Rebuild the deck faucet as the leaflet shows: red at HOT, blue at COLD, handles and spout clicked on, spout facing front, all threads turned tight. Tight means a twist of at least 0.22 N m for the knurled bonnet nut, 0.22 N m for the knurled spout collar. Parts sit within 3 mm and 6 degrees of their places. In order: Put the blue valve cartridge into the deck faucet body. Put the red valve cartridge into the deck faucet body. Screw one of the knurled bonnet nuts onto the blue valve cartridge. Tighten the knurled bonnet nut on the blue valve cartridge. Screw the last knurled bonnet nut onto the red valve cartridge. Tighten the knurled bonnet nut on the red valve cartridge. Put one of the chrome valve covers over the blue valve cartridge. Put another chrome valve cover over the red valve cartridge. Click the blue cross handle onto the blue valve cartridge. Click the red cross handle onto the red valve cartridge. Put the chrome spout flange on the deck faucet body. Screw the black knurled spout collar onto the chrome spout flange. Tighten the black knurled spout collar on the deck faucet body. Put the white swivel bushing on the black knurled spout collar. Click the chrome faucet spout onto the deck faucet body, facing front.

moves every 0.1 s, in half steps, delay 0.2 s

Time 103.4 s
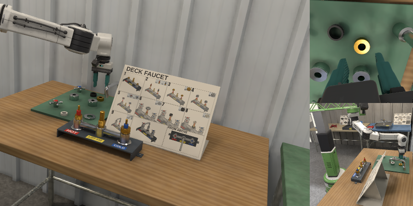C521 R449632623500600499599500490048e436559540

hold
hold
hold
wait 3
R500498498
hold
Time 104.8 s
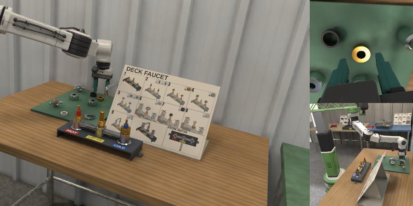C521 R450639624500600500599500490048e435563541

R500528500
R500518500e497502503
R500510500
hold
hold
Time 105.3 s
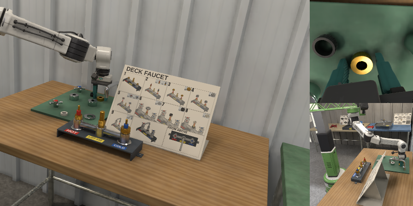C521 R450647624500600500599500490048e432566543

R500498500500500500460
R500498500500500500460
R500498500500500500460
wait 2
R500500498500500500460
R500500498500500500464
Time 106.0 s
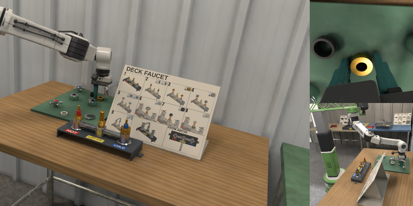C521 R450648624500600500599500490038e432566543

hold
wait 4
R500476498
R499450494
R498420479502496498500
R496404460500486500500e537450441
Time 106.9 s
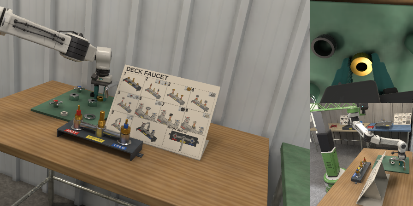C521 R450646624500600500599500490036e433566542

R496400436500464500500e543442425
R494410417498442502500e539444406
R493424402498424502500e533452397
R492434398498412502500e525452395
R492446398500406502500e517460395
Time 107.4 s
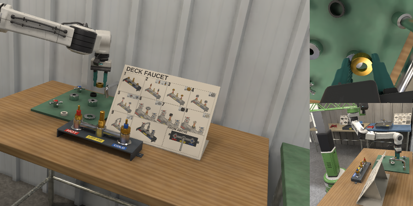C521 R449624611501600501599499514036e442554525

R491456400500404502500e510460400
R493464402498404500500
R491468402498404500500
R491474402498404502500
R493478402500404502500e484472402
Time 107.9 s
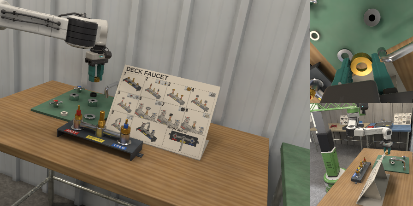C521 R447610585501600501556499583036e447543499

R493484402500404502500
R493488402500406500500
R492494404500408500500
R493498402498408500500e462486410
R493506402498412500500e458486413
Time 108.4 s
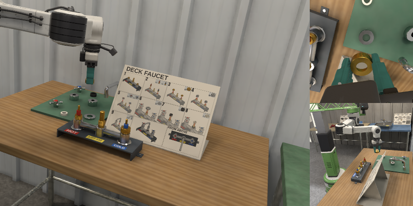C521 R445605559500600501473499596036e442537473

R492518404500418500500e451494414
R493534410500436500500e451508424
R493550421498456502500
R495562450500478502500
R497570477500492500500
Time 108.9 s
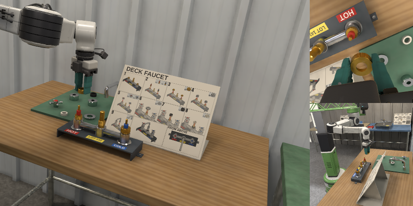C521 R444609534500600500415500553036e430536450

R499558494
R500540500
R500520500
hold
hold
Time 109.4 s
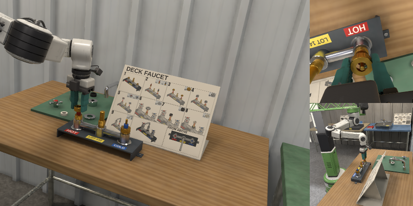C521 R443624527499600500410500544036e426545445

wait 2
R500500500
R500504500
R500508500
R500510500
R500512500
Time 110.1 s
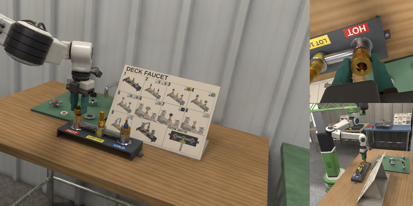C521 R443625527500600500410500544036e426546445

R500512500
R500510500
R500510500
R500508500
hold
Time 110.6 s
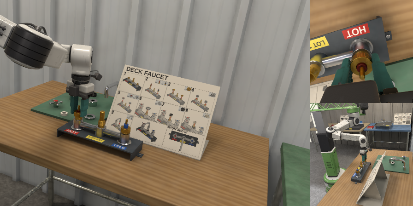C521 R443628527500600500410500544036e426548445

hold
R500500498500546500500
R500502500500592500500
R500502500500614500500
R500502500500616500500
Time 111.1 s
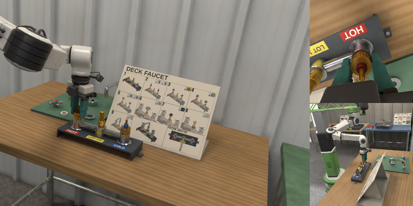C521 R443629527500600500422500562036e426550445

R500502500500614500500
R500502498500614500500
R500502498500616500500
R500502500500616500500
R500502500500614500500
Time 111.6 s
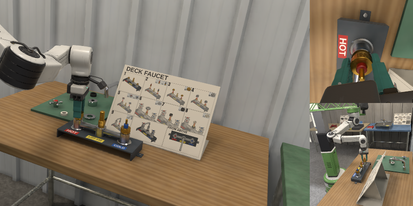C521 R443629527500600500514500599036e422562444

R500502500500614500500
R500502498500616500500
R500502498500616500500
R500502498500616500500e484536509
R500502498500614500500e491520504
